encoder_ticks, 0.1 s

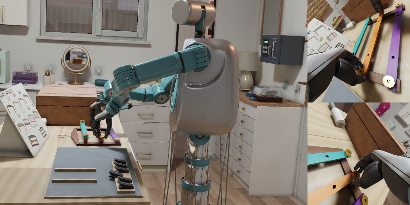R joints 37 17 -34 79 -4 -86 67, 565 -252 49, 0 -1 -100, 75 -66 0, 24, tips 15 27 124, 24 66 126, 6 67 126. L joints 77 26 -109 101 29 -56 80, 462 50 49, 0 1 -100, -93 36 1, 24, tips 16 -28 124, 23 -66 125, 6 -68 125. Torso joints 410. Base. Camera 45 2000 530, 9 -98 -15, -99 -10 5
2471,2238,1666,2947,2008,1069,2813,24,15,27,124,24,66,126,6,67,126,2920,2341,805,3197,2380,1416,2958,24,16,-28,124,23,-66,125,6,-68,125,410,0,0,2048

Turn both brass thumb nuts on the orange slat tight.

2442,2350,1655,3017,2198,1246,2546,34,15,22,124,24,71,126,7,72,126,2858,2263,870,3168,2354,1149,3205,32,16,-23,124,23,-70,124,6,-71,125,411,0,0,2048
